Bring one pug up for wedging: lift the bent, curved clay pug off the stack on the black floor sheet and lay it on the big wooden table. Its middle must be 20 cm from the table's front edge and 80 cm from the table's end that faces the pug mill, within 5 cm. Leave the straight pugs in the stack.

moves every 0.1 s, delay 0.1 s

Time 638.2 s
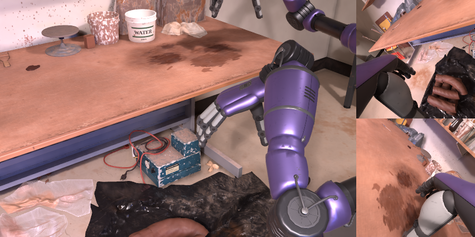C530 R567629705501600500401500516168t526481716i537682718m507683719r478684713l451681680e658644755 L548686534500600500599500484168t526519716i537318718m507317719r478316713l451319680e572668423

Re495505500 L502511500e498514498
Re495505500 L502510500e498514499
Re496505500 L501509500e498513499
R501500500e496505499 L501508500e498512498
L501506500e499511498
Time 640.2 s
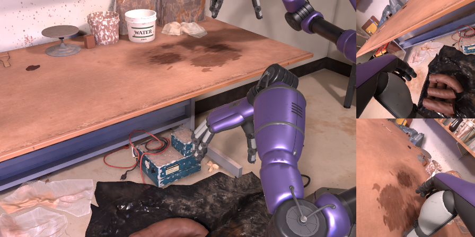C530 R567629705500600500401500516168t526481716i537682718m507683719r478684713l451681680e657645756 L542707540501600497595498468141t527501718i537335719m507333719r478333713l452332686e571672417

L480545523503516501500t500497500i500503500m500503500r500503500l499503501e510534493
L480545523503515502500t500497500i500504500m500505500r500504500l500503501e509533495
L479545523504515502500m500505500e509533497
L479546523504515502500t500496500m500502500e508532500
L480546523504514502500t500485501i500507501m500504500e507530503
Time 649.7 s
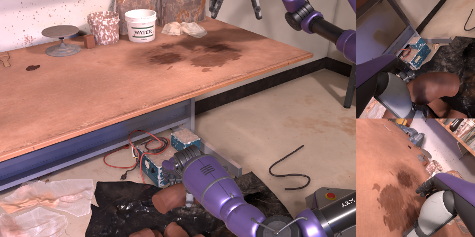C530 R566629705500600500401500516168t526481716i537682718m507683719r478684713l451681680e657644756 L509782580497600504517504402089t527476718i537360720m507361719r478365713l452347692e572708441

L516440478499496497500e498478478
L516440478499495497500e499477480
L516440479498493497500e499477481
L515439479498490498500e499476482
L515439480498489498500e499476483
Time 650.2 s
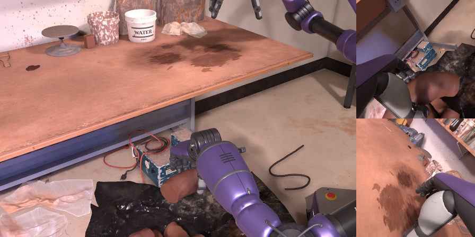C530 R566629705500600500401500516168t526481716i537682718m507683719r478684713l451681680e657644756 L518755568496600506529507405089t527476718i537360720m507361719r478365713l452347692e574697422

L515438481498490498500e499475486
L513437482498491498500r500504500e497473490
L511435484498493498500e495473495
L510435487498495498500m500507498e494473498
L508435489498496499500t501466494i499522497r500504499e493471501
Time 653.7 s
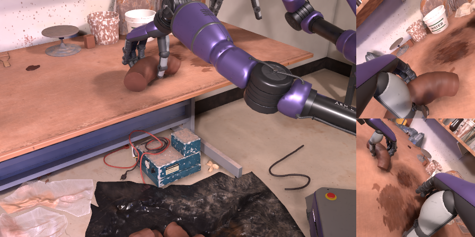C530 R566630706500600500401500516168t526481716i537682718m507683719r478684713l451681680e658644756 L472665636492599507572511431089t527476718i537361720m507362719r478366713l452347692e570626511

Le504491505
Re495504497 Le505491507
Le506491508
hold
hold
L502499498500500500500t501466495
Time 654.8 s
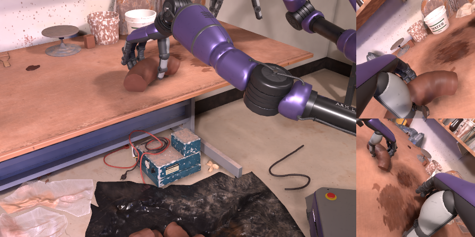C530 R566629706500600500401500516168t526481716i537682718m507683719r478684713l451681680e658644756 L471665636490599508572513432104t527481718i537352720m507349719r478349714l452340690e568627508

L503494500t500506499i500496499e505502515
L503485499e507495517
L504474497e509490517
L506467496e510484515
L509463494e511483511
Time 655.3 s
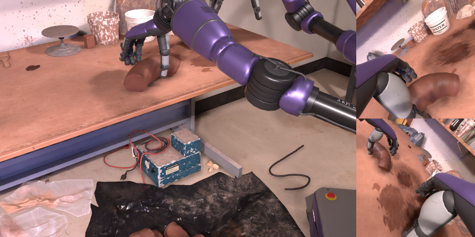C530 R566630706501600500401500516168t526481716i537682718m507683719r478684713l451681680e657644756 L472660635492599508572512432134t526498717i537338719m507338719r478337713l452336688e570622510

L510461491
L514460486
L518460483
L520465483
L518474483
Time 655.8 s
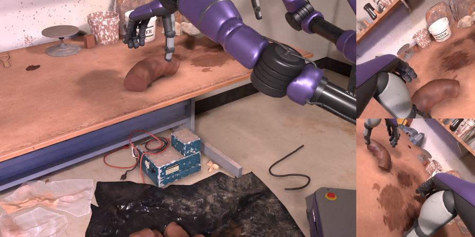C530 R566629705500600500401500516168t526481716i537682718m507683719r478684713l451681680e657644756 L478640630490599508572513432134t526498717i537338719m507338719r478337713l452336688e573610504

L515484486e500497495
L512489489
L507492494
L504495498
hold
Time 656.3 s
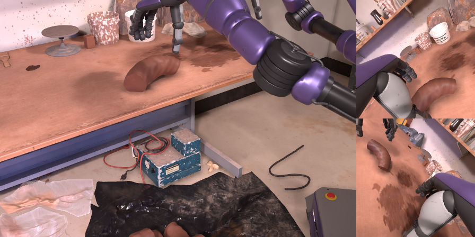C530 R567629705500600500401500516168t526481716i537682718m507683719r478684713l451681680e657644756 L484631624490599509572513432134t526499717i537338719m507338719r478337713l452336688e573605495

hold
hold
hold
hold
hold
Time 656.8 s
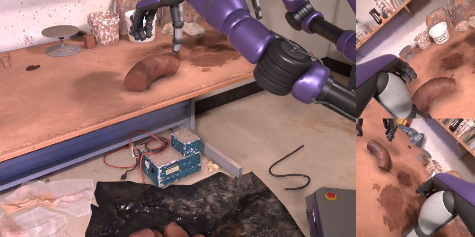C530 R567629705500600500401500516168t526481716i537682718m507683719r478684713l451681680e657644756 L484631624491599508572512432134t526498717i537338719m507338719r478337713l452336688e573605496

hold
hold
hold
hold
hold
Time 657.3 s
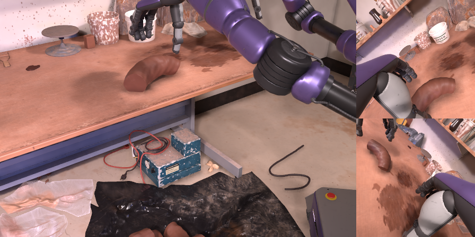C530 R567629705500600500401500516168t526481716i537682718m507683719r478684713l451681680e657644756 L484631624491599508572512432134t526498717i537338719m507338719r478337713l452336688e573605496

hold
hold
hold
hold
hold
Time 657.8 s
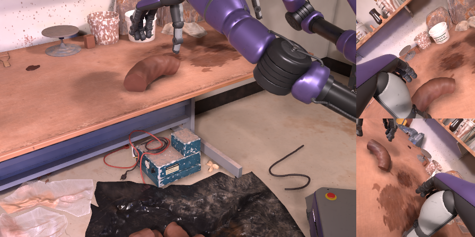C530 R567629705500600500401500516168t526481716i537682718m507683719r478684713l451681680e657644756 L484631624491599508572512432134t526498717i537338719m507338719r478337713l452336688e573605496

done
